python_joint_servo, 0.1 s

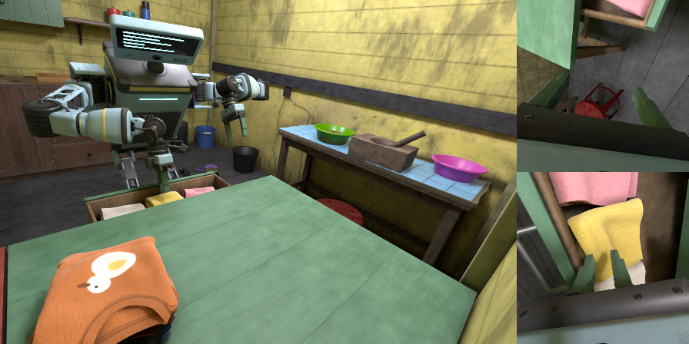R joints 117 35 -88 101 69 -82 -23, 583 -148 756, 27 1 -96, 96 -1 27, 24. L joints 136 46 -88 120 74 -87 -16, 544 182 901, 47 -1 -88, -88 1 -47, 97. Torso joints 270. Base. Camera 1351 -446 1203, -66 63 -41, 65 75 12
right.servo_j([2.044, 0.607, -1.528, 1.757, 1.199, -1.436, -0.400])
right.gripper.move(0.024)
left.servo_j([2.372, 0.799, -1.534, 2.087, 1.296, -1.511, -0.286])
left.gripper.move(0.097)
torso.move(0.270)
base.move(0.000, 0.000, 0.000)

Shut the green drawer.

right.servo_j([2.077, 0.622, -1.538, 1.802, 1.194, -1.443, -0.367])
right.gripper.move(0.027)
